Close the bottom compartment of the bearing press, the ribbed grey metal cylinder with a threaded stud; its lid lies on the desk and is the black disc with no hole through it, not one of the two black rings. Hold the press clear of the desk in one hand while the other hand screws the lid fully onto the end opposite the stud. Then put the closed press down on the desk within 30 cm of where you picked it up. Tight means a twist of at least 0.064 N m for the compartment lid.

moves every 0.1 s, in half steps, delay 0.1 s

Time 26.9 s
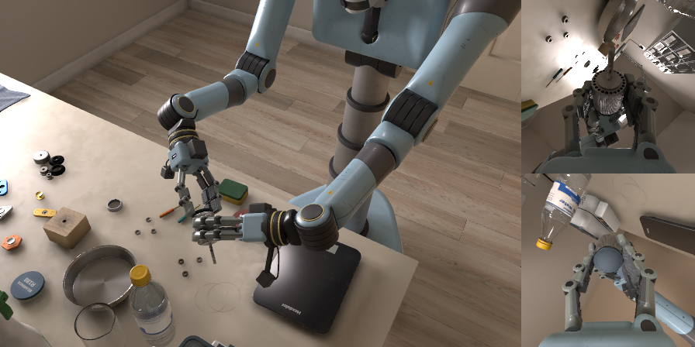C545 R470670393527540412573551546043e497663509 L472675385409534523459422453043e577641430

R503500499529546400500
R503500499529546400500
R501500498530546398500
R501500498532546399500
R503500499531546401500
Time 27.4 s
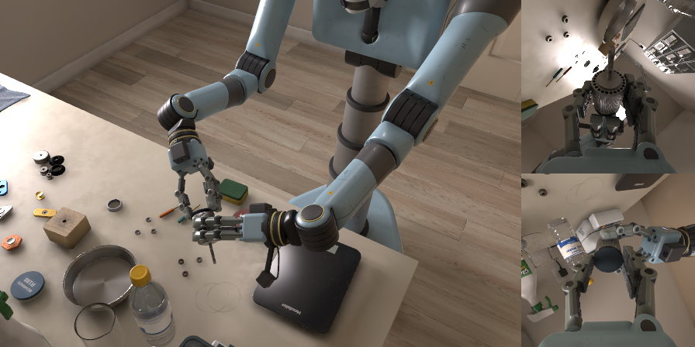C545 R470670393527540412587452505043e497663509 L472675385409534524459422452043e577641430

R503500499531546401500
R503500499531546401500
R503500499532546399500
R503500499532546399500
R503500499531546401500
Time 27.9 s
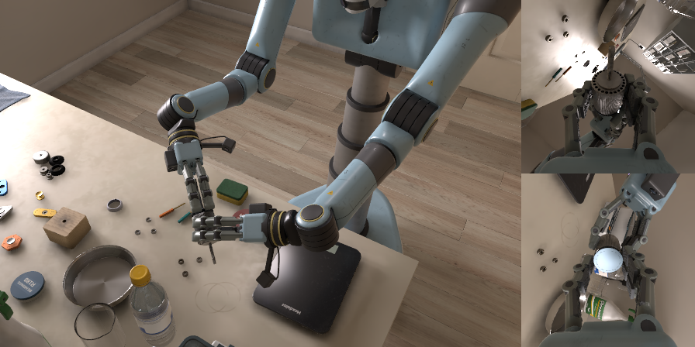C545 R470670393527540412520409465043e497663509 L472675385409534524459423452043e577641430

R503500499531546401500
R503500499532546399500
R500498500530544398500
R500498500529544400500
R501498503531544401500
